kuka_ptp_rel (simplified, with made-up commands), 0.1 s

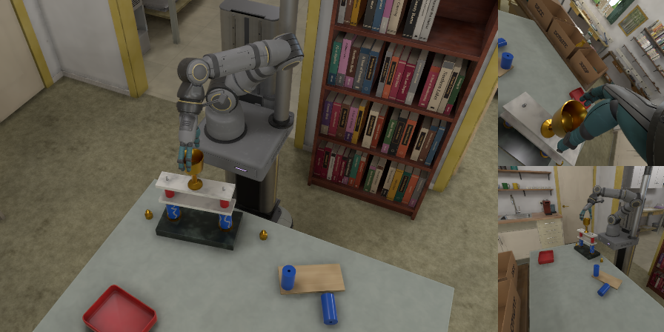R joints -107 51 -130 119 62 70 -45, 403 82 1111, 0 0 -100, 98 19 0, 76, tips 12 -6 105, 18 83 105, 3 84 105. Torso joints 529. Base. Camera 1100 560 1954, -63 -28 -73, -41 91 0

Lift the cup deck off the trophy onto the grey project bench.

PTP_REL {A1 -0.17, A2 0.15, A3 0.10, A4 0.24, A5 0.13, A6 -0.16, A7 0.02}
GRIP(76.3)
